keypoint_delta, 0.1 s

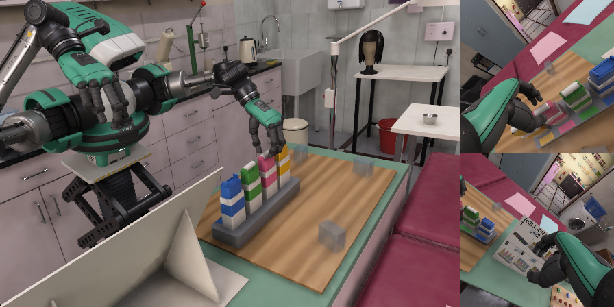R -257 188 640, 1 100 -1, 79 -1 -61, 38, tips 15 20 125, 24 73 125, 6 73 126, -10 41 66, -21 39 59. L 65 367 832, -1 100 0, -76 0 65, 27, tips 15 -26 125, 24 -68 125, 7 -68 126, -10 -40 65, -21 -39 58. Base. Camera 546, -3 40 91, 100 9 0

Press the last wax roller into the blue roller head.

R500500500503500497496500503t500500500m500500500r500500500l500499501 L493477512498501503504501497t500502500i500498500m500498500r500500501l500500501 B500500500
